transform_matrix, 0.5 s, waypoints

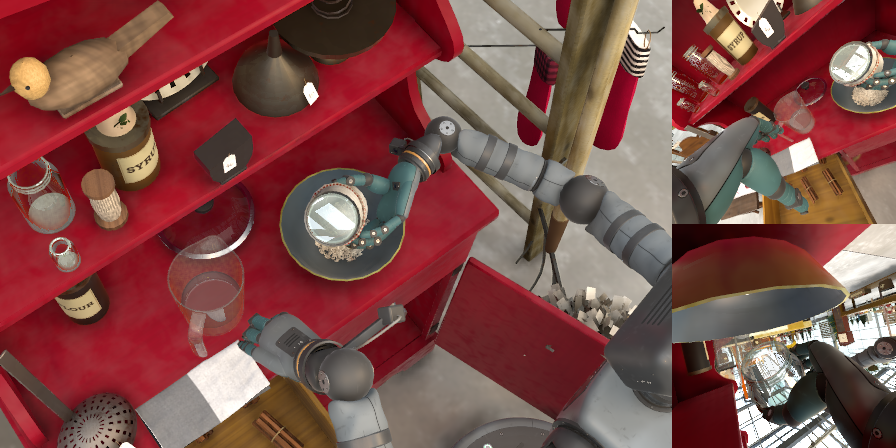R 572 63 170, 40 85 35, -65 53 -55, 72, tips 19 5 125, 21 93 125, 4 92 125, -12 90 122, -27 85 109. L 433 305 253, 0 0 -100, -100 0 0, 96, tips 15 12 123, 21 -106 124, 4 -106 125, -13 -107 122, -28 -104 102. Camera 156 559 1446, 29 -33 -90, -71 -70 3
right matrix: 0.652 -0.646 0.398 0.572 0.003 0.528 0.850 0.063 -0.759 -0.552 0.346 0.170; gripper: 0.072; thumb: 0.019 0.005 0.125; index: 0.021 0.093 0.125; middle: 0.004 0.092 0.125; ring: -0.012 0.090 0.122; little: -0.027 0.085 0.109
left matrix: 0.001 -1.000 -0.002 0.433 -1.000 -0.001 -0.002 0.305 0.002 0.002 -1.000 0.253; gripper: 0.096; thumb: 0.015 0.012 0.123; index: 0.021 -0.106 0.124; middle: 0.004 -0.106 0.125; ring: -0.013 -0.107 0.122; little: -0.028 -0.104 0.102

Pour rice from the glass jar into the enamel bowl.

right matrix: 0.833 -0.423 0.357 0.553 -0.364 0.068 0.929 0.100 -0.417 -0.904 -0.097 0.161; gripper: 0.059; thumb: 0.018 0.045 0.118; index: 0.020 0.066 0.123; middle: 0.004 0.076 0.123; ring: -0.012 0.085 0.122
left matrix: 0.002 -1.000 -0.001 0.433 -1.000 -0.002 -0.002 0.305 0.002 0.001 -1.000 0.253
